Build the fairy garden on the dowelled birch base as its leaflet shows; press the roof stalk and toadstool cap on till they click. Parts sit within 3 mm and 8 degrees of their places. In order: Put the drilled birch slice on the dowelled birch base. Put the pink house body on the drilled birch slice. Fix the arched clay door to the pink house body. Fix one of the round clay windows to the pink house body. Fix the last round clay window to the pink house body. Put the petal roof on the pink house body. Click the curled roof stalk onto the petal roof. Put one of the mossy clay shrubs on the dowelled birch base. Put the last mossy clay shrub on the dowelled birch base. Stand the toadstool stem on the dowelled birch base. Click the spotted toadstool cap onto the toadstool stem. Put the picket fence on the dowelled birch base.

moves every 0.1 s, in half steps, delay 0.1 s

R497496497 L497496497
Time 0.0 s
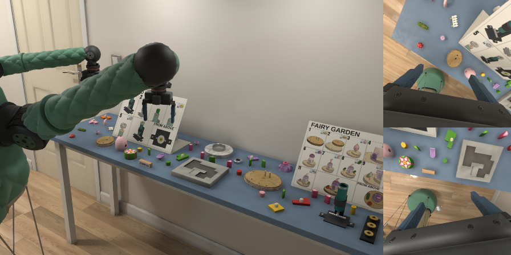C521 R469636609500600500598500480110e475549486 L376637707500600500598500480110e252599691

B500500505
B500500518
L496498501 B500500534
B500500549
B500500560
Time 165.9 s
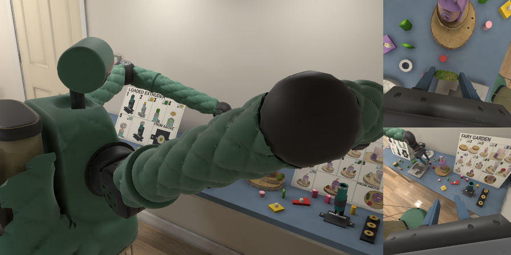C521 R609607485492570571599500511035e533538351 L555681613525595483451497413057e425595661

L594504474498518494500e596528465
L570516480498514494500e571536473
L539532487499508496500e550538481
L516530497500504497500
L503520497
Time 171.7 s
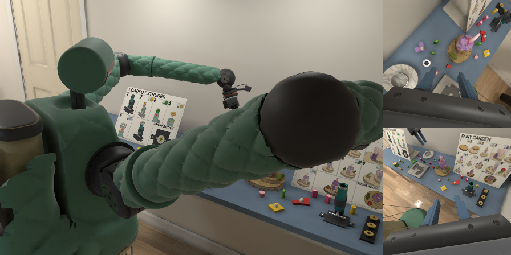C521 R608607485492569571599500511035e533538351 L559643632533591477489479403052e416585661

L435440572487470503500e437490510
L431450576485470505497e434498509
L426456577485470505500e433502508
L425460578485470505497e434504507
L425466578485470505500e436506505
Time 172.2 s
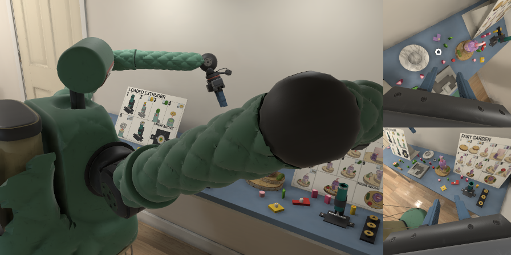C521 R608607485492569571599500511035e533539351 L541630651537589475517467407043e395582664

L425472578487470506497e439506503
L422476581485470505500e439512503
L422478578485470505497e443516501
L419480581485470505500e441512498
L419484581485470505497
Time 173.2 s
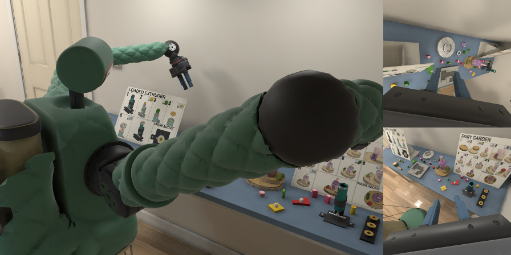C521 R608607486492570571599500511035e533539351 L497620696544585473566448446031e356588662

L420494579484470506500
L421496576484472506500
L419498578484472506500
L418498579484470506500e480508496
L421498576484472506500e486504496
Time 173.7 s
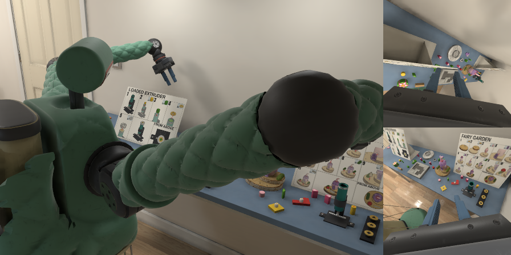C521 R608607486492570571599500511035e533539351 L477620715547583472579446471031e348592660

L421500576484472506500e494504500
L421502576482472507500e501506502
L419504575482472507500e505504503
L421508574484472506500e505504503
L421508574483472504500e514502507
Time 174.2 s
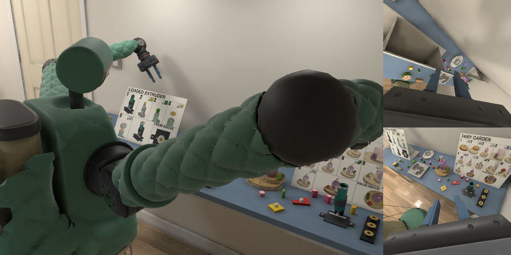C521 R608607486492570571599500511035e533539351 L455622736550581471585448502031e343594659

L421510574481472506500
L422514575482472507500
L422520572482474507500
L422526572482474507500e547502515
L425530570482472507500e555506518
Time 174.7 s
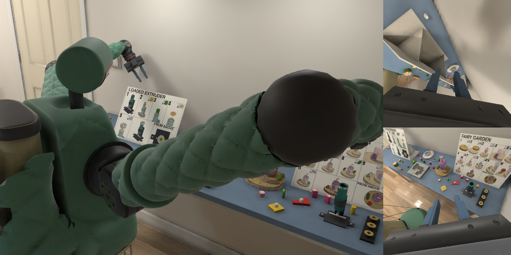C521 R608607486492570571599500511035e533539351 L434627757554579470583455532031e346596660

L427538566481472509500e568512518
L430552560480474507500e584526520
L443568547481474506500e583534523
L455586534481474509500e578554517
L471598515481474509500
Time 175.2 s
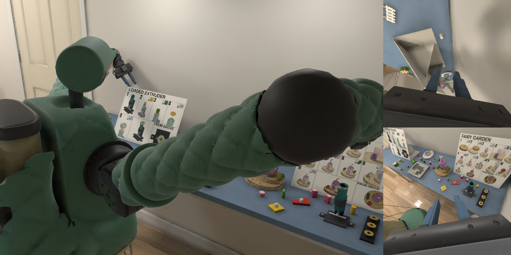C521 R608607486492570571599500511035e534538351 L415642773557576469574469560031e360600665

L487608498480474507500
L495610488480474507500
L504606483480474507500
L516604478480474507500e501560502
L532594473480476507500e502556499
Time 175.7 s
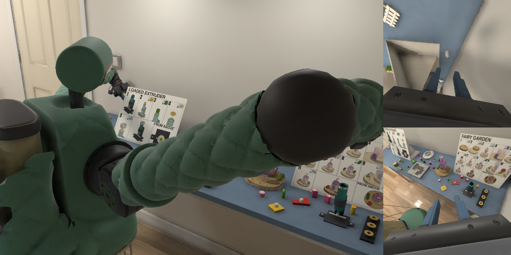C521 R608606486492570571599500511035e533539351 L413671773560574468558487580031e361615666

L556568464482480507500e493540495
L574538457488484505500e487514498
L574520457494490502500e493506501
L562508465
L542506475500500500500
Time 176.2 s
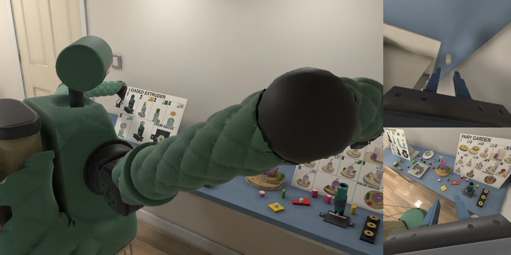C521 R608607486492570571599500511035e533539351 L431687763561572468546500589031e354622664

L527500485
L513500491
hold
hold
hold
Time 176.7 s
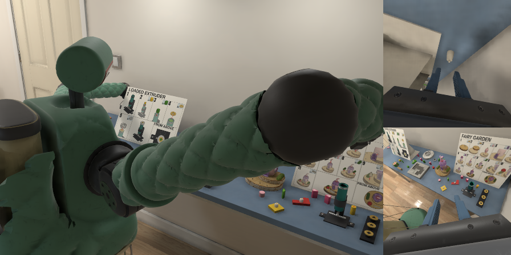C521 R608607486492570571599500511035e533538351 L435688761561572468547500589031e354622664

L500494497
hold
L502496496
L503494495
hold
